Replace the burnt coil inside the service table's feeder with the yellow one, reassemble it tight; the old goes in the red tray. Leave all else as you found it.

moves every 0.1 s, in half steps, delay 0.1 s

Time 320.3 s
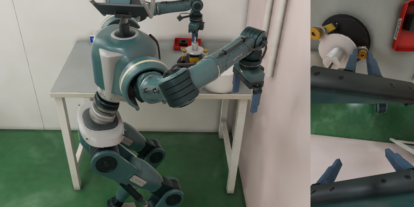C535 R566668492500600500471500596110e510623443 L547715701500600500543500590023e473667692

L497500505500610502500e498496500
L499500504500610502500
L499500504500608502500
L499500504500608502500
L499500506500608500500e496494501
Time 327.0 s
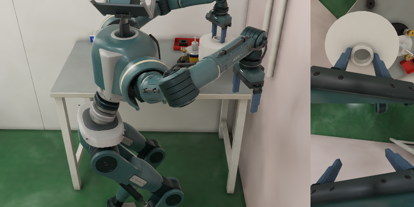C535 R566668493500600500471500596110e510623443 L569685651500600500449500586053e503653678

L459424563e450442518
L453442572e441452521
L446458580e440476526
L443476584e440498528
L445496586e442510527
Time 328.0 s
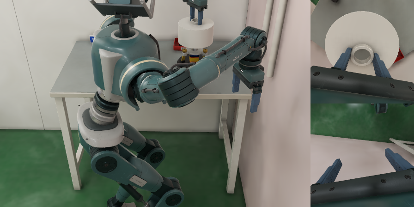C535 R566668493500600500471500596110e510623443 L546682686501600500449500586053e474646690

L500600498
L498576498
L498552500
L500524498
L500506498
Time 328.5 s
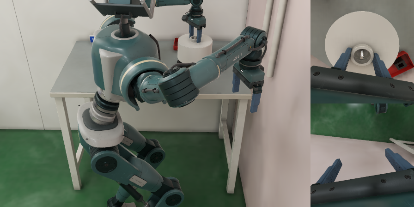C535 R566668493500600500471500596110e510623443 L546704686500600500449500586053e471655692

hold
hold
L500500500
L500504500
L500506500
L500508500
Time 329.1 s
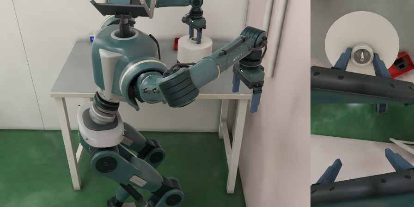C535 R566668493500600500471500596110e510623443 L546705686500600500449500586053e471655692

L500508498e502496500
L500508498e502496500
L500506500e502498500
L500508500
L500506500
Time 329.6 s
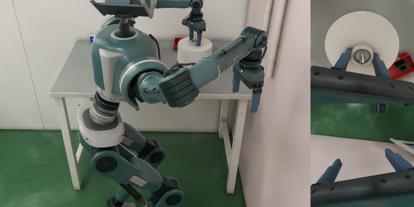C535 R566668493500600500471500596110e510623443 L546708686500600500449500586053e471655692

L500506500
L500508500
L500508500
L500506500
hold
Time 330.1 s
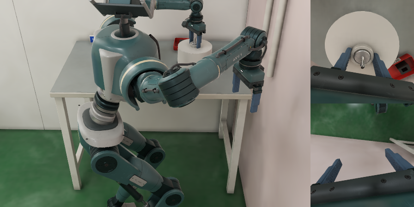C535 R566668493500600500471500596110e510623443 L546711686500600500449500586053e471656692

hold
L498502498500500500513
hold
L500502500
L500502500
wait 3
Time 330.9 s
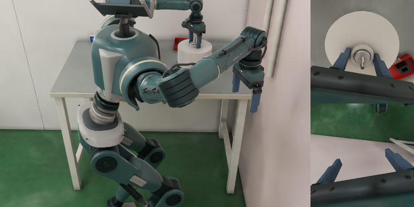C535 R566668493500600500471500596110e510623443 L546711686500600500449500586061e471656692

hold
L500498500
L500480500
L500458500
L500434500
L492424502500498502466
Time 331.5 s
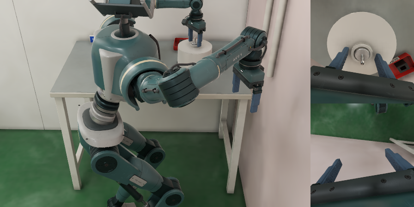C535 R566668493500600500471500596110e510623443 L546706685500600500449500586066e471655692

L457442500500490502500
L416474500500480500500
L396500501500476500500
L394520500500474500500
L396532499500474500500
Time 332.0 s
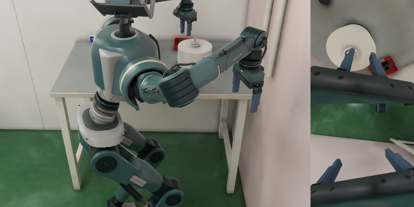C535 R566668493500600500471500596110e510623443 L530695686500600500439500579034e457655694

L396540500498474500500
L396542500498474500500
L398544499500474502500e396536465
L398546499500476502500
L402546498500476500500
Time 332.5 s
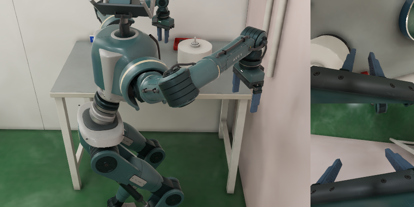C535 R566668493500600500471500596110e510623443 L502706686500600500421500561032e428664689

L400546499500474502500
L400546501498474502500e407526430
L402548500498476500500e411526419
L406546500500476500500e421518415
L422536499500480502500e439512428
